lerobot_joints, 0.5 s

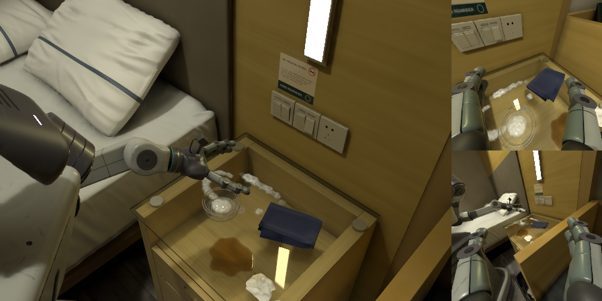R joints 48 29 -16 104 119 -80 42, 598 -64 315, -18 98 -7, 97 17 -18, 126, tips 0 -75 146, 12 74 147, -12 74 147. L joints -34 6 49 132 -112 28 -124, 416 525 184, 89 25 -39, 24 -97 -7, 126, tips 0 75 145, 12 -74 147, -12 -74 147. Torso joints 95. Camera 410 -212 904, -2 74 -67, 100 1 -1
{"right_j1.pos": 48.2, "right_j2.pos": 29.2, "right_j3.pos": -16.4, "right_j4.pos": 104.0, "right_j5.pos": 118.6, "right_j6.pos": -80.3, "right_j7.pos": 41.8, "right_grip.pos": 100, "right_thumb_x.pos": 0.0, "right_thumb_y.pos": -74.9, "right_thumb_z.pos": 145.6, "right_index_x.pos": 11.5, "right_index_y.pos": 73.6, "right_index_z.pos": 146.8, "right_middle_x.pos": -11.5, "right_middle_y.pos": 73.6, "right_middle_z.pos": 146.8, "left_j1.pos": -34.1, "left_j2.pos": 5.6, "left_j3.pos": 49.0, "left_j4.pos": 132.3, "left_j5.pos": -112.2, "left_j6.pos": 27.8, "left_j7.pos": -124.3, "left_grip.pos": 100, "left_thumb_x.pos": 0.0, "left_thumb_y.pos": 75.1, "left_thumb_z.pos": 145.4, "left_index_x.pos": 11.5, "left_index_y.pos": -74.1, "left_index_z.pos": 146.5, "left_middle_x.pos": -11.5, "left_middle_y.pos": -74.1, "left_middle_z.pos": 146.5, "t1.pos": 95.1}

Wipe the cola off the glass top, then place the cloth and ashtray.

{"right_j1.pos": 48.2, "right_j2.pos": 29.2, "right_j3.pos": -16.3, "right_j4.pos": 104.0, "right_j5.pos": 118.6, "right_j6.pos": -80.3, "right_j7.pos": 41.9, "right_grip.pos": 100, "right_thumb_x.pos": 0.0, "right_thumb_y.pos": -74.9, "right_thumb_z.pos": 145.6, "right_index_x.pos": 11.5, "right_index_y.pos": 73.6, "right_index_z.pos": 146.8, "right_middle_x.pos": -11.5, "right_middle_y.pos": 73.6, "right_middle_z.pos": 146.8, "left_j1.pos": -34.9, "left_j2.pos": -8.4, "left_j3.pos": 46.8, "left_j4.pos": 131.7, "left_j5.pos": -125.3, "left_j6.pos": 31.1, "left_j7.pos": -116.8, "left_grip.pos": 100, "left_thumb_x.pos": 0.0, "left_thumb_y.pos": 75.2, "left_thumb_z.pos": 145.4, "left_index_x.pos": 11.5, "left_index_y.pos": -74.1, "left_index_z.pos": 146.5, "left_middle_x.pos": -11.5, "left_middle_y.pos": -74.1, "left_middle_z.pos": 146.5, "t1.pos": 95.0}
